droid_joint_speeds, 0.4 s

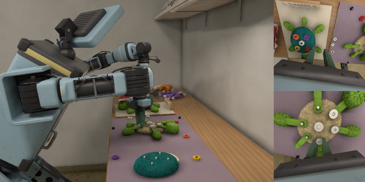R joints 128 7 -98 96 -85 82 56, 448 41 57, 1 -1 -100, 54 -84 1, 20. L joints 137 62 -88 98 100 -104 -150, 506 373 192, 0 -1 -100, -13 -99 1, 28. Torso joints 324. Base. Camera 353 -1102 440, 7 98 -19, 100 -8 -3

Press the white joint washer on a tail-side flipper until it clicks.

[0.01, 0.00, 0.01, 0.00, 0.01, 0.01, 0.00, 1.00, 0.00, 0.00, 0.00, 0.00, 0.00, 0.00, 0.00, 0.75, 0.000, 0.000, 0.000, 0.000]
